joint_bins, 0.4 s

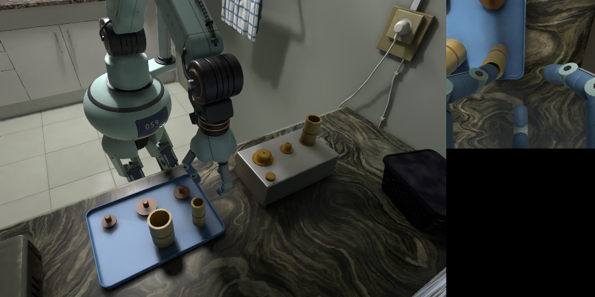R joints 17 33 84 2 57 -59, 529 -163 991, -1 0 -100, 76 65 -1, 54, tips 0 -35 146, 30 18 146, -31 17 146. Torso joints 290. Camera 806 -469 1453, -47 58 -67, 75 66 3

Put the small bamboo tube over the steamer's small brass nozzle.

142 138 127 131 120 112 98 128 128 128 128 128 128 128 128 128 128
